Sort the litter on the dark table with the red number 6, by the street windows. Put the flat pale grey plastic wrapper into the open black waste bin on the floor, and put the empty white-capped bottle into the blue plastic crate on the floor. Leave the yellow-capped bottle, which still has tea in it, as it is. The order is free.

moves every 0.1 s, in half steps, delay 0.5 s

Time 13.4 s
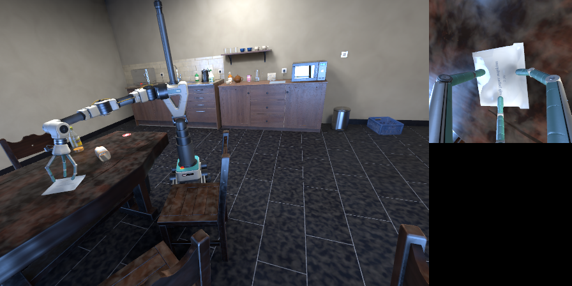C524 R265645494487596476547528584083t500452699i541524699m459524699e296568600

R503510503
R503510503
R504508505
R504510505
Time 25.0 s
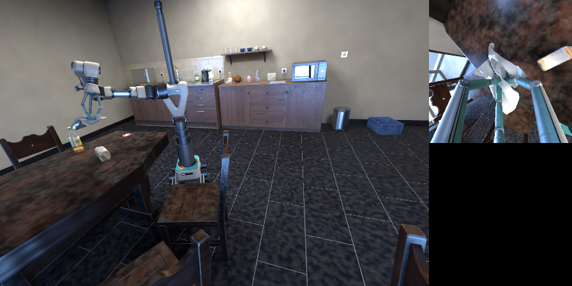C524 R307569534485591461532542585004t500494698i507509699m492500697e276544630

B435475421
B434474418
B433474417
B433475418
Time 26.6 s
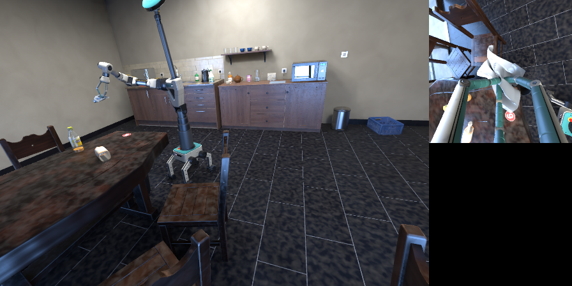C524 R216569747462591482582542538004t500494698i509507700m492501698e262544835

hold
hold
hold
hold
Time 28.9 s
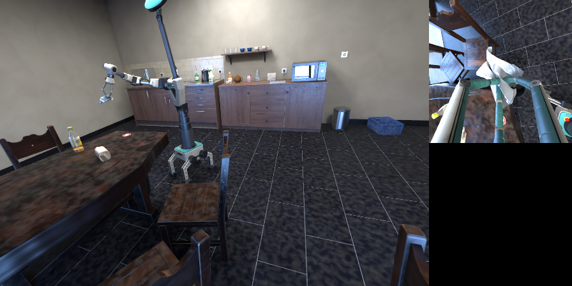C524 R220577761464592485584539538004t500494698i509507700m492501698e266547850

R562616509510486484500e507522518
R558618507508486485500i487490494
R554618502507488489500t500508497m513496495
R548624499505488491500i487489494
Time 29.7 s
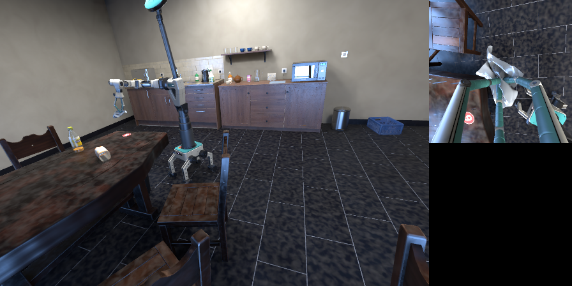C524 R242617764483598492582518554004t500494698i508508700m492501698e268557857

R532626489498492501500e495532481
R535624486500492503500
R544618481500492503500
R558608476498492501500
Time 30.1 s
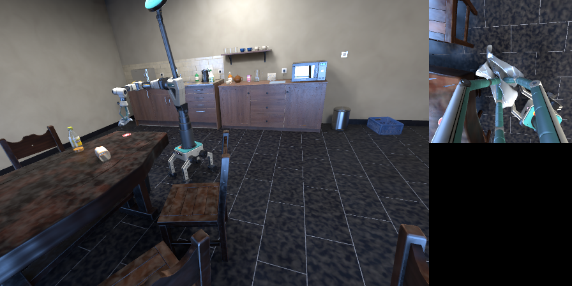C524 R249640763488599494579513560004t500494698i508508699m492501698e268563856

R574596470497492500500
R589586463496492501500
R599578459493492501500e494544445
R602574457493492501500
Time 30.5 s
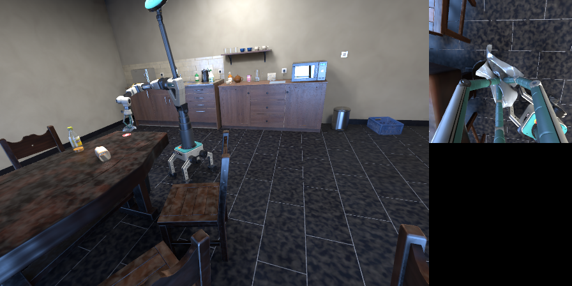C524 R254663761488599494576513564004t500494698i508508699m492501698e267569851

R595564461493492501500
R583556465496492501500
R562540475
R543528483497496500500
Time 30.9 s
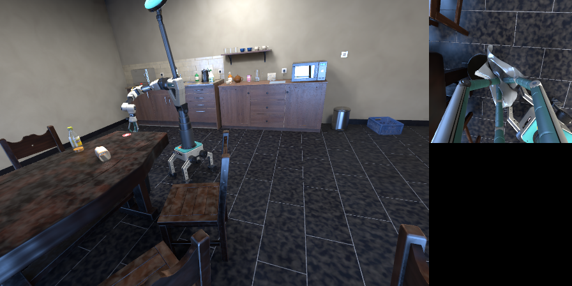C524 R266682756488599493573514567004t500494698i507508699m492501698e265577844

R525514492
hold
hold
hold
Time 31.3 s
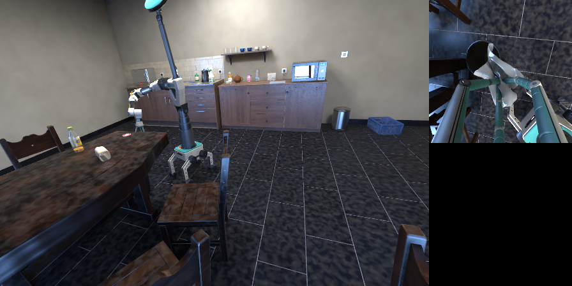C524 R282694749488599488569517570004t500494698i507508699m492500698e264585833

hold
hold
hold
R500498500
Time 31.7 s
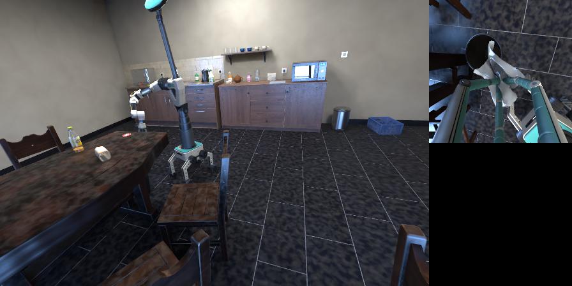C524 R288698746488598487568518571004t500494698i507508699m492500698e265589830

hold
hold
hold
hold
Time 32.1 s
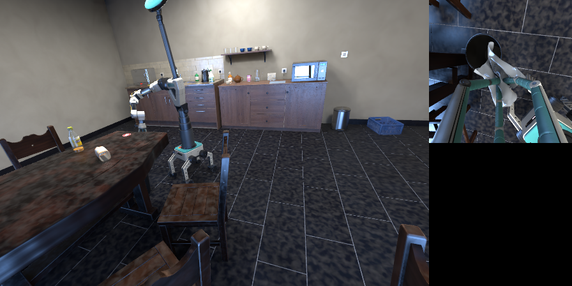C524 R288698746488598487568518571004t500494698i507508699m492500698e265589830

hold
R501504502e502510506
R504516502e506534513
R504532502e508562519
R504546502502500499500e508582519
R501558502e508592519
R503566503e507594515
R504564502e506588513
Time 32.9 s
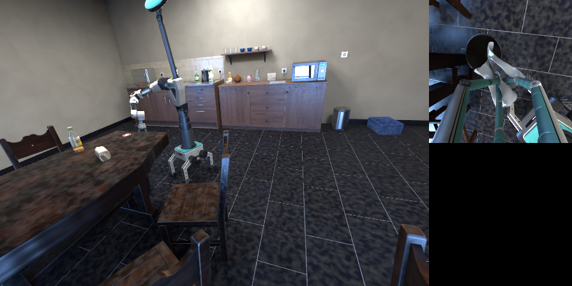C524 R287698746488598487568518571004t500494698i507508699m492500698e265589830

R503554500e500578510
R502550499e499574508
R501550502e499574508
R503550500e498574507
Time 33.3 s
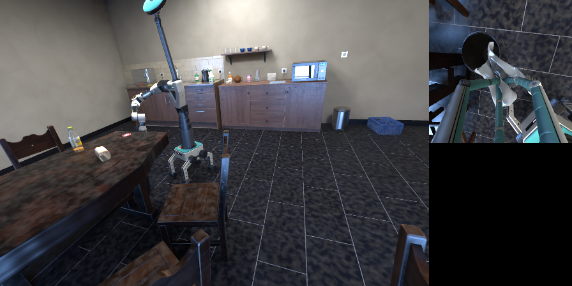C524 R288706747489599488568516571004t500494698i507508699m492500698e266602833

R503550500e498574507
R502552499e499576506
R502550499e501574507
R500548500e501572507
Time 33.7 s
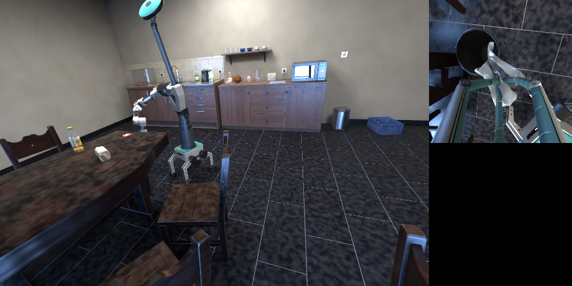C524 R288717747489599488568516571004t500494698i507508699m492500698e267616835

R500542500e502572509
R500536497500500503500e500570510
R497524497e503560510
R499508496e506540511
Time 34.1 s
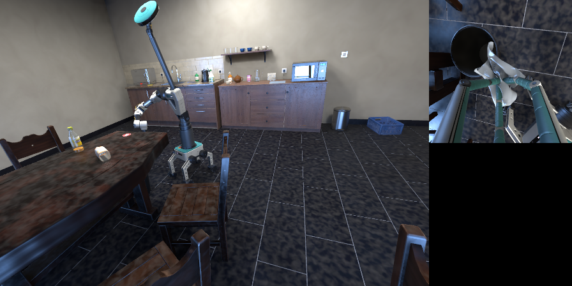C524 R288727747489599488568516571004t500494698i507508699m492500698e266630836

Re506520508
R503496500498500501500
hold
hold
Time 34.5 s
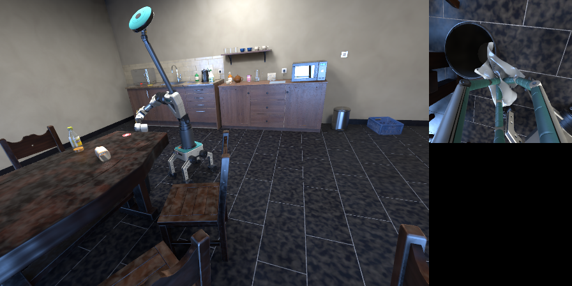C524 R288735747489599488568516571004t500494698i507508699m492500698e266643837

hold
hold
hold
hold
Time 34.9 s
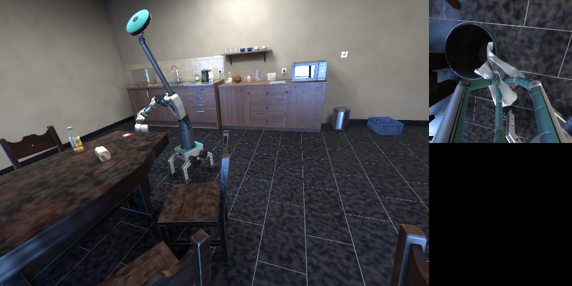C524 R287736746488598487568518571004t500494698i507508699m492500698e267648838

hold
hold
hold
hold
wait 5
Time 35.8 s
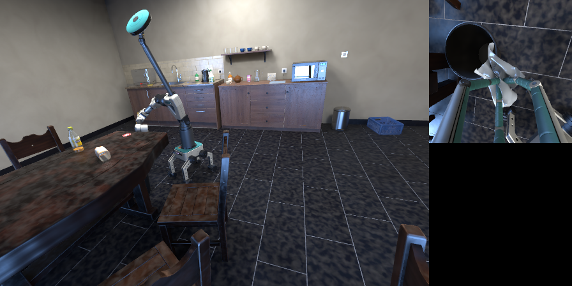C524 R288736746488598487568518571004t500494698i507508699m492500698e267648839

hold
R495506491498500501500
R485514482495500504500
R472528466492500509500
R460540452486500514500
R448554437481500518500
R436564426478498521500
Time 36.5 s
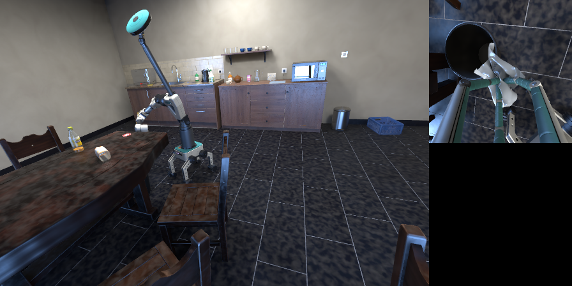C524 R287736746488598487568518571004t500494698i506508699m492500698e267648839

R432568418477498522500
R431572417477498522500
R435576422478500521500e520544458
R440584430483500517500e520542449
